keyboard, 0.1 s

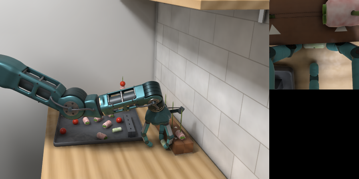R 100 567 957, 8 100 2, -31 4 -95, 52, tips 0 -34 153, 29 17 153, -30 17 153. Base. Camera 587, 0 35 94, 100 -1 0

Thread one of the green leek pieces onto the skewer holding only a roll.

-
